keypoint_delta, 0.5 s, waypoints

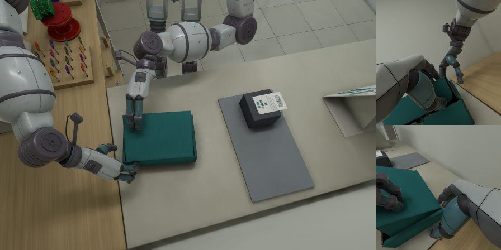R -188 741 201, 21 88 42, 75 14 -65, 73, tips 21 11 153, 30 105 154, 6 104 155. L -149 695 321, -9 77 -63, -4 63 78, 51, tips 22 -23 153, 30 -93 155, 6 -94 154. Base. Camera 1633, 4 92 40, 100 -4 0

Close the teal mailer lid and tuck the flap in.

R500501500503500497497499503t500500500i500500500m500499500 L518494490493502520489534535t500496500i500503499m500502499 B500500500
